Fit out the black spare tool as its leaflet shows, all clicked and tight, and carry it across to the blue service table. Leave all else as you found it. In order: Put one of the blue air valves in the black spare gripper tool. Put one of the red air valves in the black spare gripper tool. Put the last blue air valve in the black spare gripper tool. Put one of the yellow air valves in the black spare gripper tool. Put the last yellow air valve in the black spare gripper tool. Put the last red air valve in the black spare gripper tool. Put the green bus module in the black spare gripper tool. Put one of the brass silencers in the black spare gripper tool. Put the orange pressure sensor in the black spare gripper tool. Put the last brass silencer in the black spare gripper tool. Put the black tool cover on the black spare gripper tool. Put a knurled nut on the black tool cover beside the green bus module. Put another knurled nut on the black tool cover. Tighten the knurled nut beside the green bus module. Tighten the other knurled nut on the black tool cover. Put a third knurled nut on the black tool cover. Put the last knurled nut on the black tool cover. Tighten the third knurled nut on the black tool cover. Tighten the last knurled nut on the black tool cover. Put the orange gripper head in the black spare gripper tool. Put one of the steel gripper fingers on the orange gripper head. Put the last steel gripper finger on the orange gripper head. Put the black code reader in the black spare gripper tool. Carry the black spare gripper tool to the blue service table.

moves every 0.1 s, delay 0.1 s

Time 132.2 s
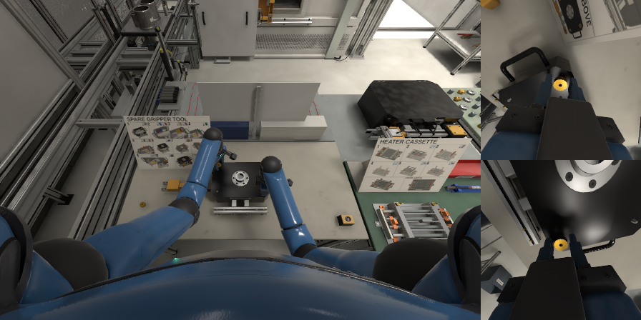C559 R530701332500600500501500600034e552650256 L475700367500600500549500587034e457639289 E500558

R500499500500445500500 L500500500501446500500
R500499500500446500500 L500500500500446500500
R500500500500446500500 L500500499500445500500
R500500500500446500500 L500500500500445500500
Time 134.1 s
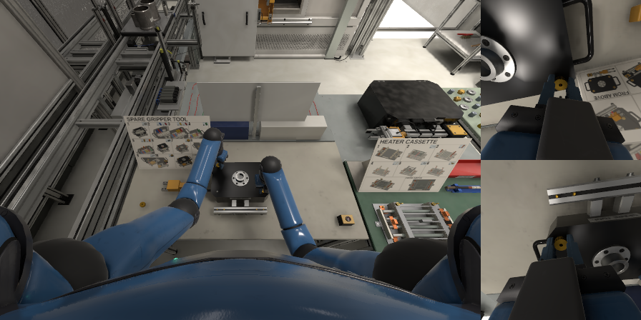C559 R530701332500600500400500499024e552650256 L475700366500600500412500547025e457639288 E500558

R500500499500554500500 L500500500500554500500
R500500499500555500500 L500500500500554500500
R500500499500555500500 L500500500500554500500
R500500500500554500500 L500500500500555500500
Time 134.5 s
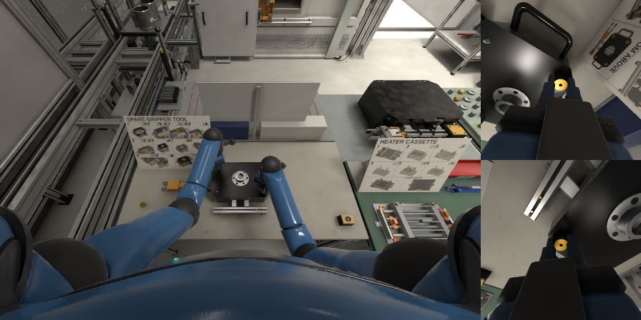C559 R530701332500600500431500572024e552650256 L475700366500600500474500597025e457639288 E500558

R500500500500554500500 L500500500500555500500
R500500500500555500500 L500500500500554500500
R500500500500555500500 L500500500500555500500
R500500500501554500500 L500500500500555500500
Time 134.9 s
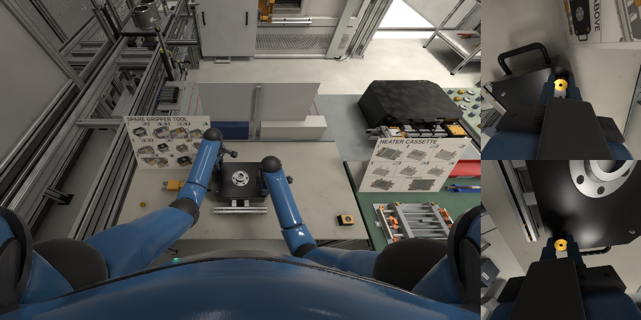C559 R530701332500600500507500600024e552650256 L475700367500600500554500584025e457639288 E500558

R500500500500555500500 L500500500500555501500
R500500500500555500500 L500500500500554501500
R500500500500555500500 L500500500500554500500
R500500500500554500500 L500500500500555500500
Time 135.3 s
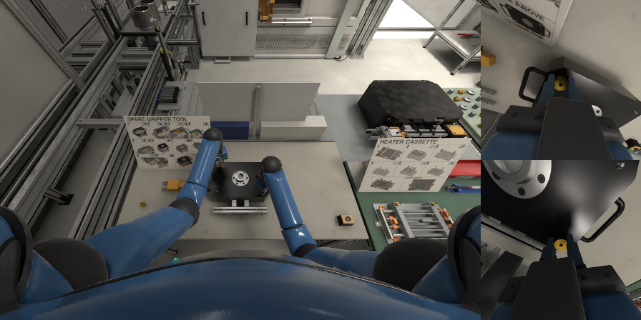C559 R530701332500600500579500562024e552650256 L475700367500600500599500517025e457639288 E500558

R500500500500554500500 L500500500500555501500
R500500500500555500500 L500500500500555501500
R500500500500555500500 L500500500500555500500
R500500500500554500500 L500500500500554500500
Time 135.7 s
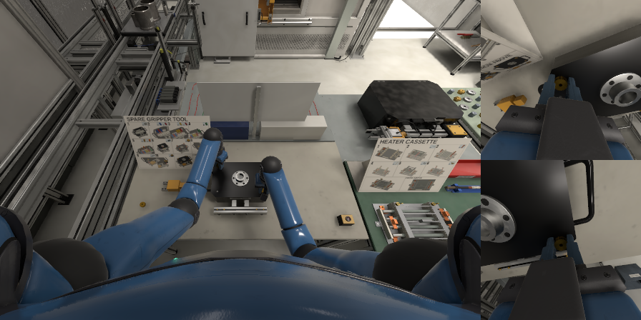C559 R530701332500600500596500473024e552650256 L475701367500600500571500430025e457639289 E500558

R500500500500554500500 L500500500500554501500
R500500500500555500500 L500500500500555500500
R500500500500555500500 L500500500500555500500
R500500500500554500500 L500500500500554500500
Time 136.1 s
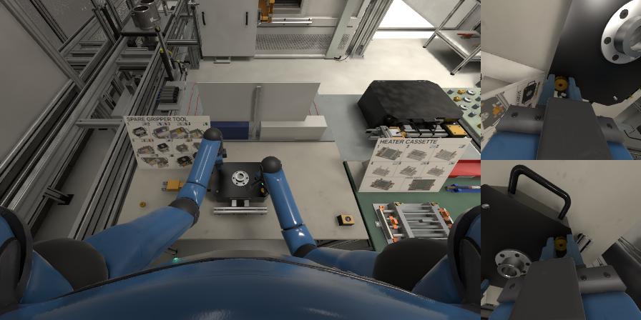C559 R530701332500600500545500411024e552650256 L475701367500600500496500400025e457639289 E500558

R500500500500554500500 L500500500500554500500
R500500500500555500500 L500500500500555500500
R500500500500555500500 L500500500500555500500
R500500500500554500500 L500500500500555500500
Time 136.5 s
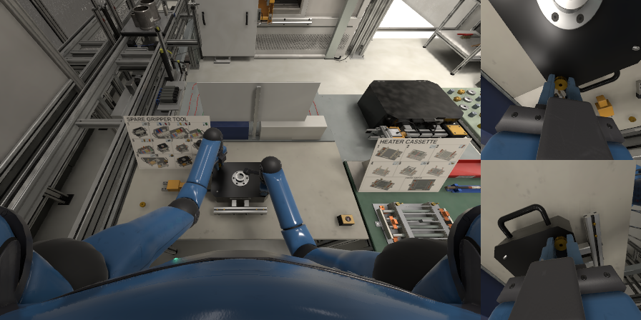C559 R530701332500600500474500403024e552650256 L475701367500600500431500428025e457639289 E500558

R500500500500554500500 L500500500500554500500
R500500500500551500510 L500500500500551500510
R500500499500532500500 L500500500500532500509
hold
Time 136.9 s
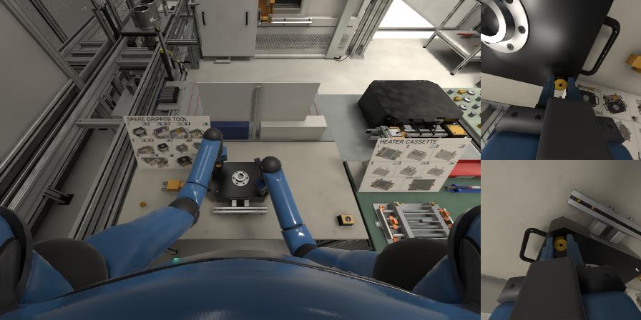C559 R530701332500600500415500448024e552650256 L475701367500600500400500496025e457639289 E500558

hold
R500500500500500500500 L500500500500500500500
L500499500
hold
hold
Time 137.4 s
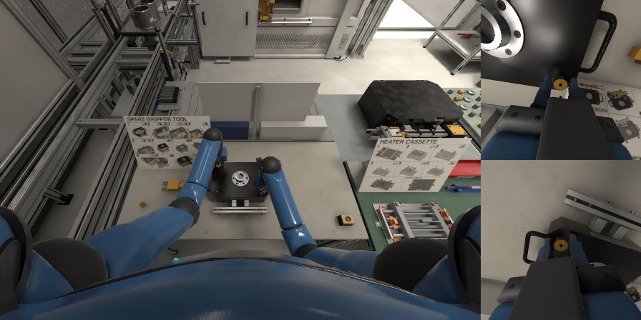C559 R530701332500600500413500451034e552650256 L475701367500600500400500500035e457639289 E500558

hold
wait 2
R500499500500477500500 L500500500500477500500
R500499500500454500500 L500500500500454500500
R500500500500446500500 L500500500500446500500
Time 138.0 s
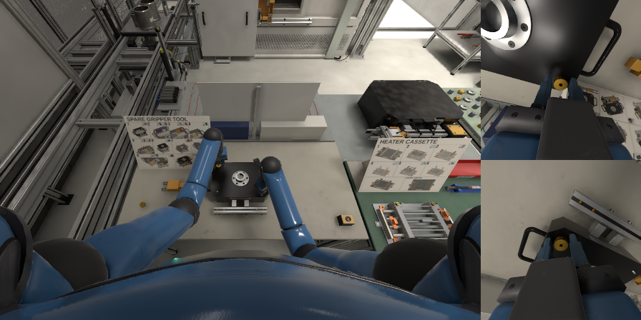C559 R530701332500600500434500425034e552650256 L475701367500600500406500466034e457639289 E500558

R500500500500445500500 L500500500500445500500
R500500500500445500500 L500499500500446500500
R500500500500446500500 L500499499500446500500
R500500499500446500500 L500500499500445500500
